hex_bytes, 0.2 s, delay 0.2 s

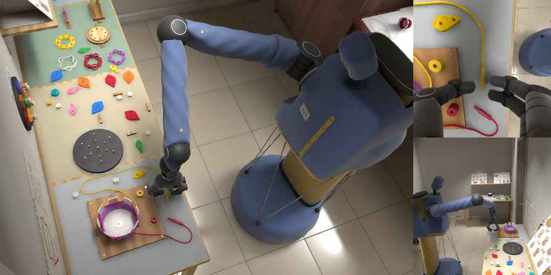R 40 1609 653, 0 100 0, 96 0 27, 24, tips 0 -24 159, 15 22 160, -15 22 160. Base. Camera 1661, 11 86 50, 99 -13 0

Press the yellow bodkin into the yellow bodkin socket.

81A80A911800800800D76800800800800800800800800800800800800
